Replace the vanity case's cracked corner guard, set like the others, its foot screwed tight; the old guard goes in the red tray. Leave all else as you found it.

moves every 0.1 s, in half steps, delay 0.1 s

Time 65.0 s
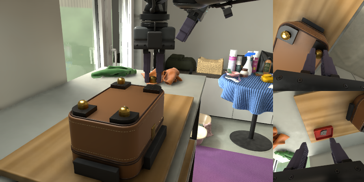C519 R539519444453588505469489406056e642464482 L511540386500600500600500495019e578479328

hold
hold
L500502500500546500500
L500502498500590500500
L500502498500606500500
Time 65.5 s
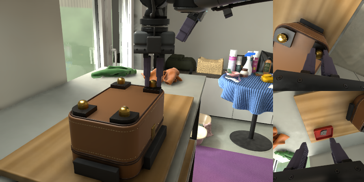C519 R539519444453588505469489406056e642464482 L511542386500600500598500482019e579480328

L500502498500608500500
L500502498500608500500
L500502500500608500500
L500502500500608500500
L500502500500608500500
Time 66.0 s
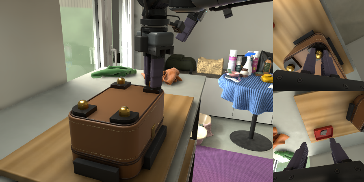C519 R539519444453588505469489406056e642464482 L511542386500600500537500407019e580480326

L500502498500608500500
L500502498500606500500
L500502498500606500500
L500502500500608500500e476494502
L500502498500608500500
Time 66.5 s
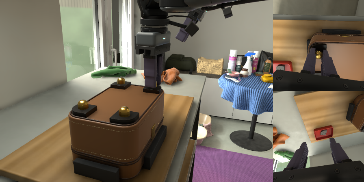C519 R539519444453588505469489406056e642464482 L511542386500600500441500419019e577480326

L500502498500608500500
L500502498500608500500
L500502498500608500500
L500502498500608502500
L500502498500608502500
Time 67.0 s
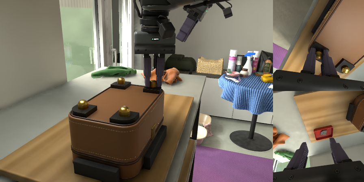C519 R538519444453588505469489406056e642463482 L512542386500600500400500508019e570478328

L500502498498608500500e470492498
L500502498498608500500e488498499
L500502498500608500500e484496495
L500502498500608500500
L500502500500608502500
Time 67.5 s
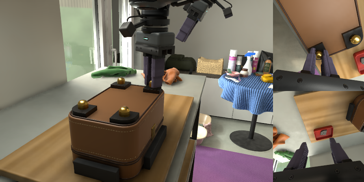C519 R539519444453588505469489406056e642464482 L512542386500600500455500589019e564476327

L498502500500606502500e447480480
L498502500500606500500
L498502500500608500500
L498502500500608500500e461480481
L498502500500606500500
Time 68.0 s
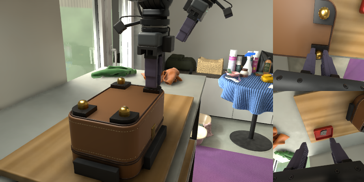C519 R539519444453588505469489406056e642464482 L512542386500600500552500585019e550470322

L498502500500608500500
L498502500500608500500
L498502500500606500500e473480490
L498502500500608500500e467474489
L498502502500608500500e443452487
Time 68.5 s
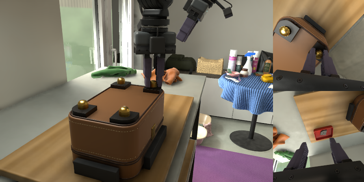C519 R539519444453588505469489406056e642464482 L512542386500600500600500501019e541464319

L500502502500600500512e433438490
L500502500500562500500
hold
hold
hold
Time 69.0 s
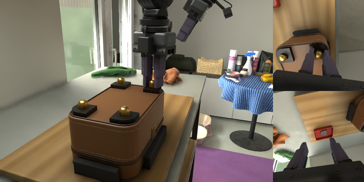C519 R539519444453588505469489406056e642464482 L512542386500600500578500438031e530454317

hold
hold
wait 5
L502500500500456500500e498498500
L502500502500412500500
L500500500500396500500
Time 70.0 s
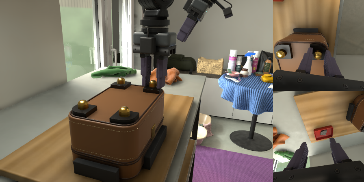C519 R539519444453588505469489406056e642464482 L512542386500600500590500457031e530454317

L500500500500394500500
L500500500500396502500
L500500500500396502500e528526502
L500500500500394500500
L500502500500394500500
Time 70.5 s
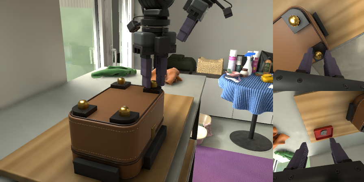C519 R539519444453588505469489406056e642464482 L512542386500600500585500553031e536460317

L498500500500396500500
L500500500500396500500e531522509
L500500500500394500500
L502502500500394500500
L500500498498396500500
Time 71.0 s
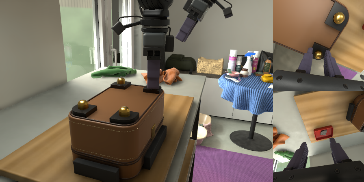C519 R539519444453588505469489406056e642464482 L512542386500600500500500600031e544466319

L500500498498396500500
L500500502500396502500e541524517
L500500502500394502500e556530523
L500500502500394500500e580536529
L500500500500396500500e592534524
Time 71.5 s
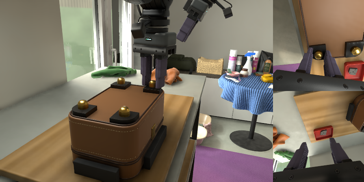C519 R539519444453588505469489406056e642464482 L511542386500600500416500554031e554472324

L502502496498396500500
L500500498498396502500
L498498500500396502500
L502498502500396502500
L500500500500396502500
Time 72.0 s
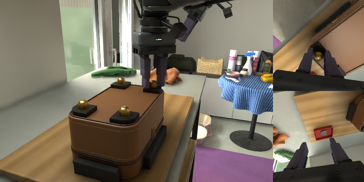C519 R539519444453588505469489406056e642464482 L512542386501600500410501457031e572478327

L498500500500396502500
L500500500500396502500
L500500502500396502500
L500500500500396500500
L500500500500396500500
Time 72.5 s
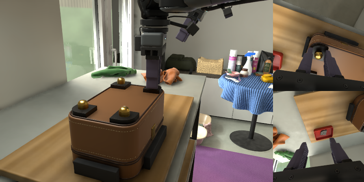C519 R539519444453588505469489406056e642464482 L512542386500600500488500401031e577479326

L500500500500396502500
L500500500500396502500
L500500500500396500500
L500500502500400500482
L500500500500420502500
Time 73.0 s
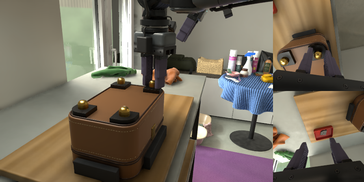C519 R539519444453588505469489406056e642464482 L512542386501600500577500436031e580480327

L500498500500446502500
L500500500500474500500
hold
L500500500
L500500498500500500490
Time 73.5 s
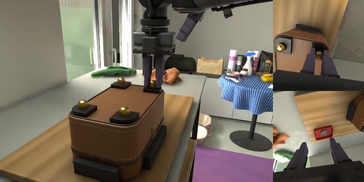C519 R538519444453588505469489406056e642464482 L512542386500600500594500466020e580480327

L500500500500500500490
L500500500500500500490
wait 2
L500500498500546500500
L502500498500592500500
L502500498500608500500
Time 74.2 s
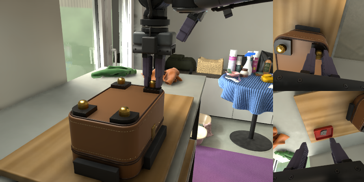C519 R539519444453588505469489406056e642464482 L512542386500600500588500453020e580480327

L502500500498610500500
L502500500498610500500
L502500500500608500500
L502500498500608500500
L502500500500608498500
